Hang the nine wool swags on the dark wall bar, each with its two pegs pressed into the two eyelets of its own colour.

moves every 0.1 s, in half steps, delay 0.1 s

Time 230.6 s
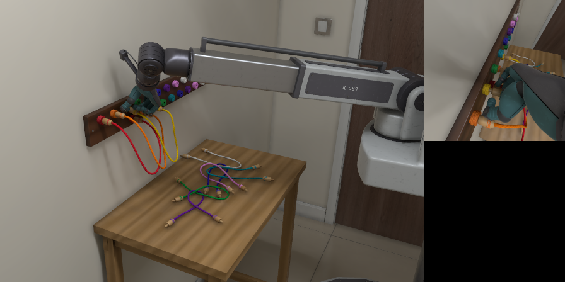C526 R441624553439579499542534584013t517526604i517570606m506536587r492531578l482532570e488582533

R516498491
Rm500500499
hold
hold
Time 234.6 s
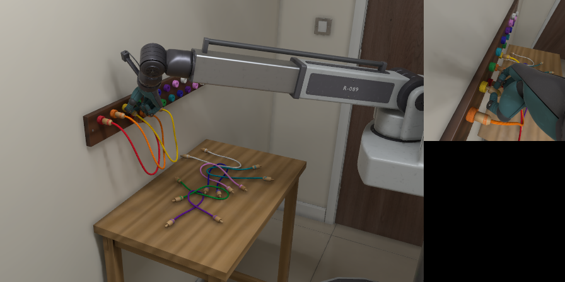C526 R442625552439579499542534584000t518537604i520560604m507532570r492528564l483531557e488582532

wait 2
Rt502513492i501489494
Rt501505497i500496498
Rt500499500i500501500r500500499
Rr501500500
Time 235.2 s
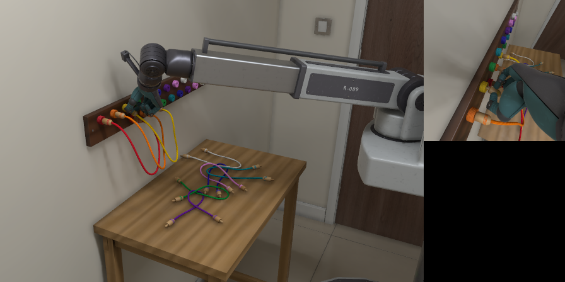C526 R442625552439579499542534584000t518537604i520560604m507532570r492528564l483531557e488582532

Rt500498500r499500500
Ri500501500r499500500
Rt500496500i500503501
Rt500493501i499507501m500501505r500500503l500499504
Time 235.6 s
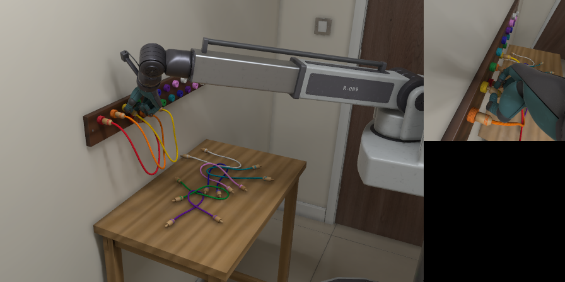C526 R442625552439579499542534584000t517535604i520562604m507532570r492528565l483531557e487582532

Rt500492501i498510501m500502509r500501506l499500505
Rt500494501i498506501m500502509l500500505
Rt500497499i499501500m500503509l500501508
Ri499498500m500502507r500502507l500501505
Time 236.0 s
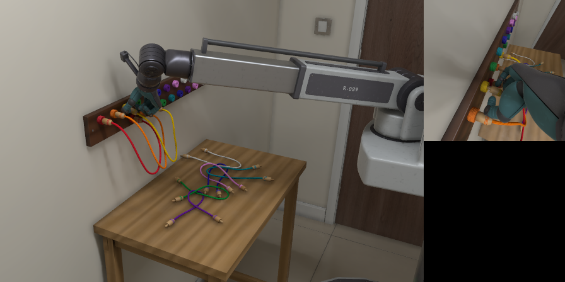C526 R442625552439579499542534584011t518527605i518571605m507534579r492529570l482531562e487582532

R501498502m500502506l500502505
R510496498r500501503l500501504
R520496495r500501502l500501504
R518496496l500500502
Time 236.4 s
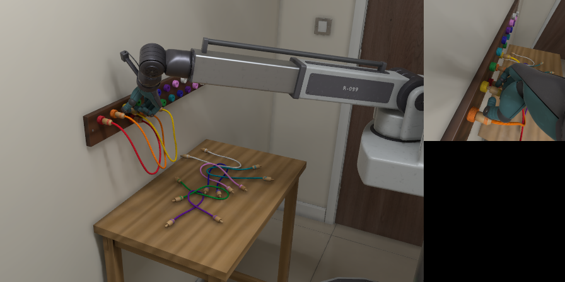C526 R442625552439579499542534584012t518526604i517569605m507536585r492531576l482532568e488582532

Rm500500501l500500502
hold
hold
R500506500
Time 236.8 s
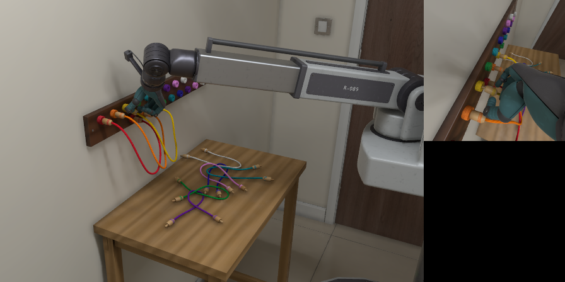C526 R445624551439579499542534584012t518526604i517569605m507536587r492532578l482532570e490582531

R499512498t500502500i500498500
R499510498t500505500i501495499
hold
Ri501495499
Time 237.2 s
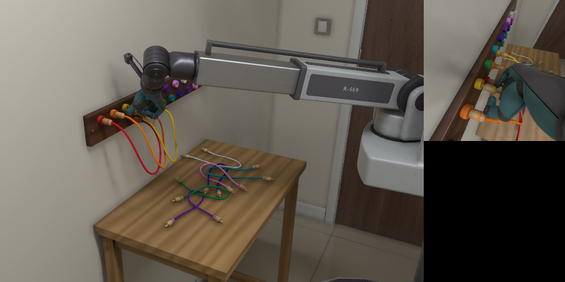C526 R444626550439579499542534584006t518530604i518565605m507536587r492532578l482532570e490583531

Rt500502500i500496499
Ri500496499
Rt500502500i501496499
Rt500503500i501496500
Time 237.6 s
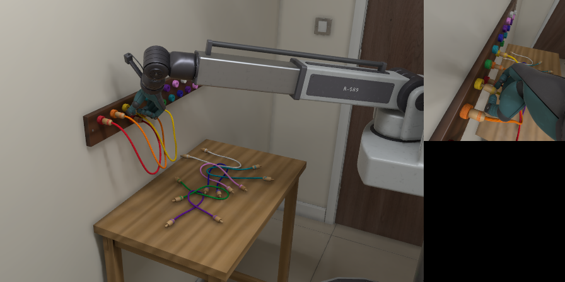C526 R445626550439579499542534584002t518532604i518562604m507536587r492532578l482532570e490583531

Rt500504500i500499500
Rt500500499
Rt500502498i500497498m500499498r500499498l501500499
Rt501505497i501493496m500498496r500499496l501499496
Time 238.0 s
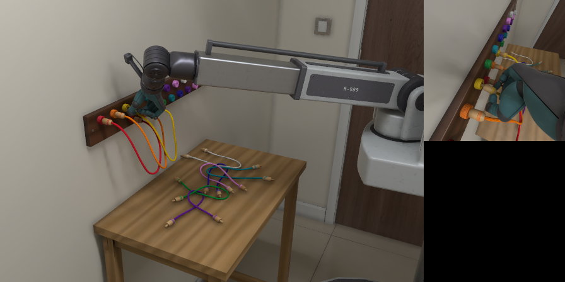C526 R445626550439579499542534584000t517533604i519561604m507536587r492532578l482532570e490583531

Rt501506497m500498496l502499496
Rt501507497i502492496m500498496r500499496l502499496
Rm500498496r500499496l502500496
Rm500498496r500499496l501499496
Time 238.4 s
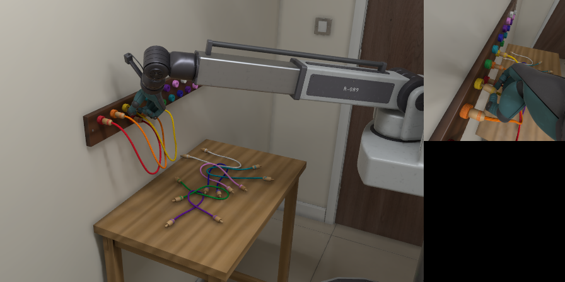C526 R445626550439579499542534584000t518535603i519559604m507534582r492530574l483531565e490583531

Rt501507497m500499496r500499496l501499496
Rt501509495i501490494m500499496r500499496l500500497
R498496505501500502500t502514492i502485490m500499496r500499496
R495494509t502515491i503484490m500499496r500499496l500500498
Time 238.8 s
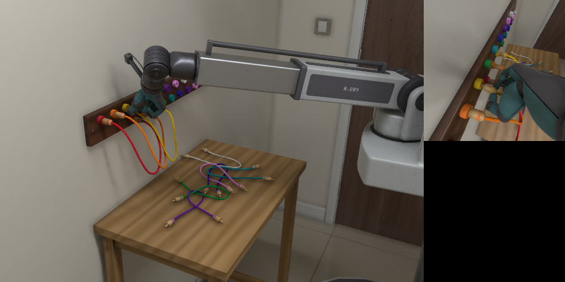C526 R445626550439579499542534584000t518536604i519559604m507532577r492529569l484530560e490583531

R491492510t502516490i503484489m500500496r500499496l500500498
R490492511r500500496
R487496510m500500497l500501499
R487500510
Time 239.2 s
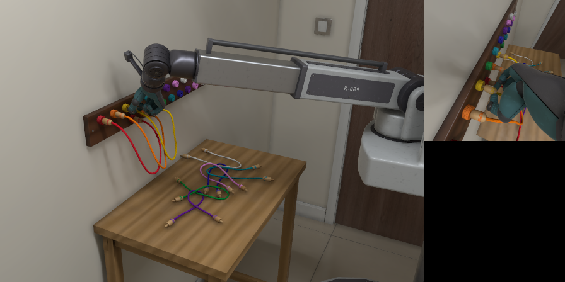C526 R444624551438579499542533584000t515536604i519558603m507532572r492528565l483531557e490582531

Rt504517489m500501498r500500497
hold
hold
R485500511
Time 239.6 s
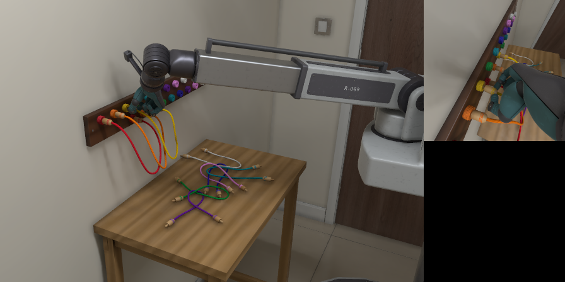C526 R444624551438579499542534584000t514536604i520558603m507533570r492528564l483531557e490582531

R482500513499500498500
hold
R485502511497498499500
hold
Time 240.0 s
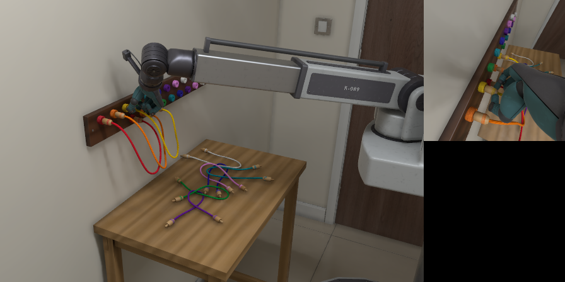C526 R443624552439579499542533584000t513536604i520558603m507533570r492528564l483531557e488582532

hold
R494502505
R495502504501500497500
hold
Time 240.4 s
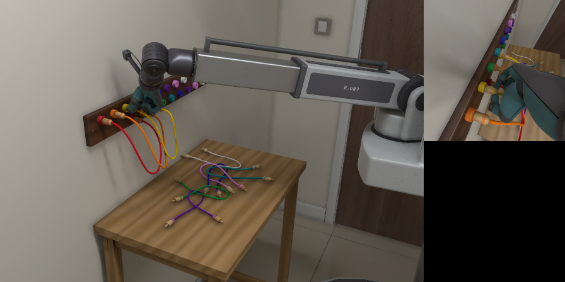C526 R443624552439579499542534584000t514536604i520558603m507533570r492528564l483531557e489582532

hold
R494502505500500500500t506516490i503485491
R492502506t505510493i501490494m500500504r499500502l501500503
R492500506t504499498i500502500m500501510r499501505l500500504
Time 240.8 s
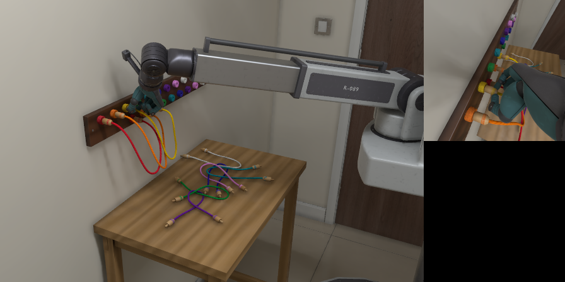C526 R443624552439579499542533584000t514536604i519558603m507533570r492528564l483531557e488582532

R497500503t503491501i498510502m500502510r499502511l500501512
R519494494t503489502i498510503l500500507
R548490481t502490501i499510502r500501506
R581492470500496500500t501496500i499504501m499501503r500501503l500501502
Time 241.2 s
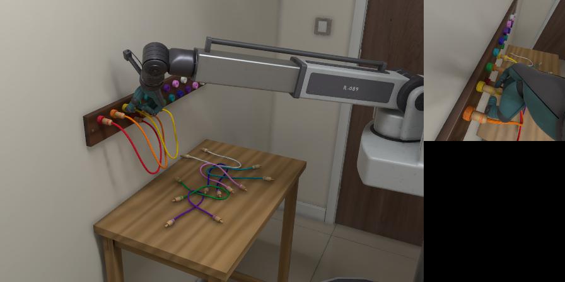C526 R447623550439579499542533584011t517526605i517569605m507535581r491530575l482531566e493581530

R599502467500492500500t501500499i500501500r500501503l500501505
R607524474501488497500i500499500m500501503
R605548484502484495500m500501503l500501502
R593572498504480494500i500499500m500501503l500501501
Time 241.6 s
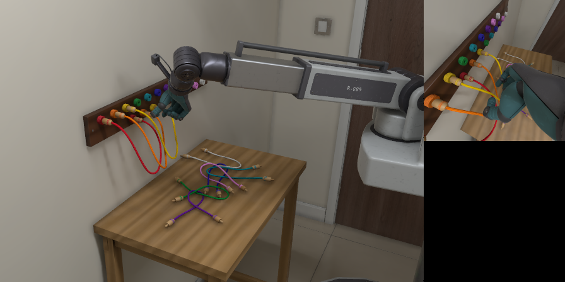C526 R466626544440580496537532587012t518526604i517570606m506535583r491531578l482532570e510583527

R580588508506474493500
R565598517507466492500m500501502l500500501
R554602522507462492500
R543602527510458493500m500500501
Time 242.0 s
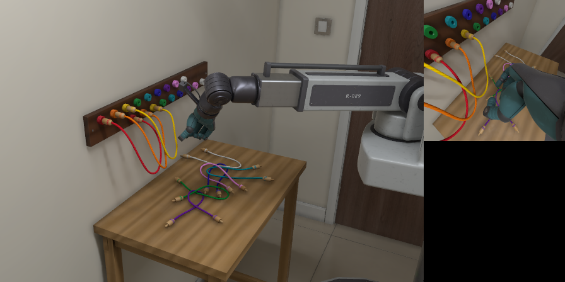C526 R483648546446583486515526595012t518526604i517570606m506536586r491531579l482532570e534603532

R533600529510454493500
R525598531511452495500
R521596532514450496500
R515594533514450496500
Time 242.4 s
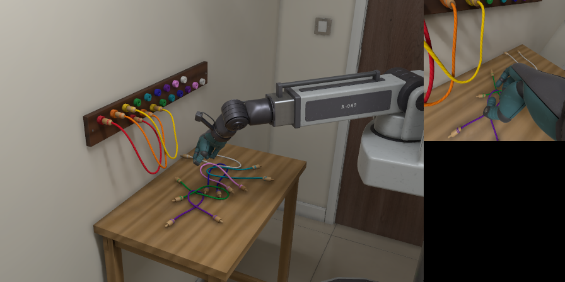C526 R489667551454586478487518597012t518526604i517570606m506536587r491531579l482532570e542616539

R510594533512450497500
R503588531511456500500
R500580529511462500500
R494570525507472501500
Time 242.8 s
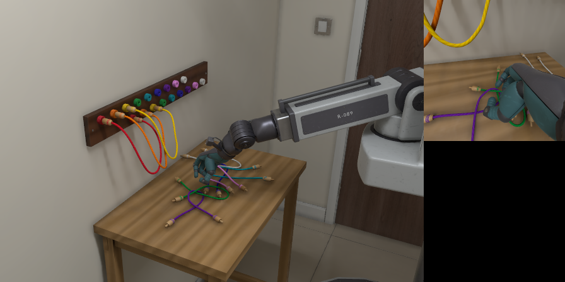C526 R491686557464589472455510589012t518526604i517570606m506536587r491531579l482532570e549632549

R489558520504482500500
R492532512503492501500
R496510506
hold
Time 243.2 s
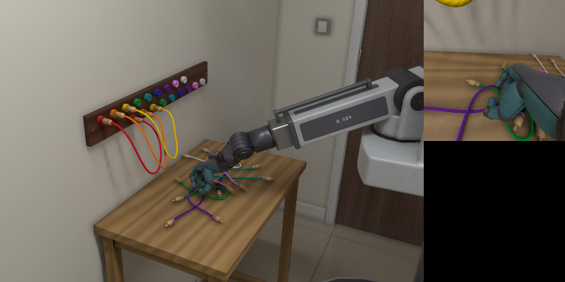C526 R490696559467589470445507583012t518526604i517570606m506536587r491531579l482532570e549642555

hold
R511498486t500501500i500499500
R523496468499498498500t500504499i501495498m500500498r500500498l500500499
R534494448500498496500t500501500i500498500m499500500r500500499l500500501
R529494441501500493500t500503499i500496499m500500499r500500499l501500500
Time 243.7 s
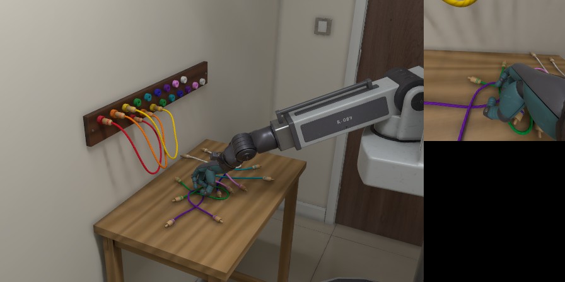C526 R493695555467590470444507583008t518528604i518567605m506536586r491531578l482532570e552641550

R492500462499498498500t500500501i500501500m500500501l500500501
R451506493494492507500i500501500
R428508521t500499500
R425508533
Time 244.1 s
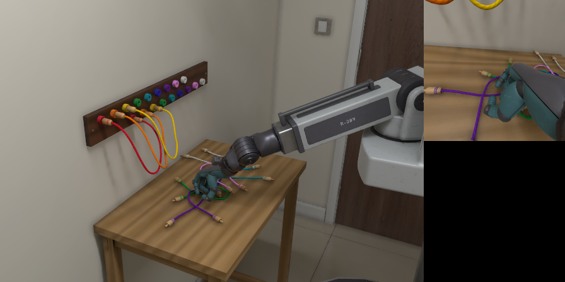C526 R491695548468590469442508581008t518529604i518567605m506536586r492531578l482532570e550642547

R430508535
R443508530
R467514519
R489524509
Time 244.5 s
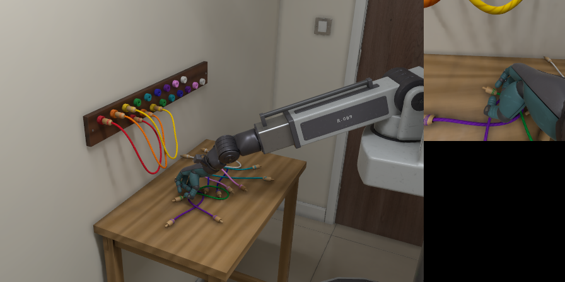C526 R477697554468589468441508581008t518528604i518567605m506536587r492531578l482532570e536644552

R500528504
R501526502t500501500i500499500
R501516502t500505501i500496500
R499508503
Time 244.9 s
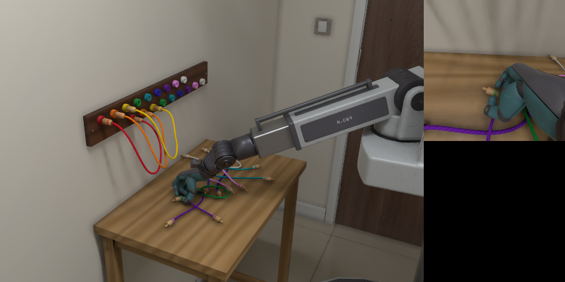C526 R476702555467589468441508581008t518528604i518567605m506536587r492531578l482532570e535649553

R499506503t500504500i500496500
Ri501496500
R500506500i501496500
Rt500498500i500499500
